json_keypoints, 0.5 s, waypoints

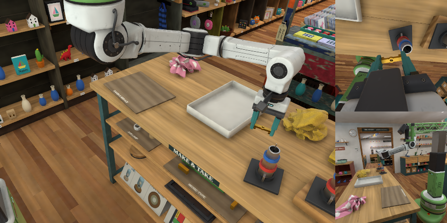R 736 -287 201, 0 0 -100, 42 -91 0, 53. Base. Camera 86 -628 757, 48 63 -61, 82 -58 4
{"arm": {"points": [735.8, -286.8, 321.5, 720.3, -253.2, 201.5, 751.0, -320.0, 201.4]}, "base": [0.0, 0.0, 0.000]}

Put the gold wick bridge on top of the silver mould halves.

{"arm": {"points": [747.8, -341.8, 313.5, 732.7, -311.5, 193.4, 763.1, -372.3, 193.5]}, "base": [0.2, 0.7, 0.000]}
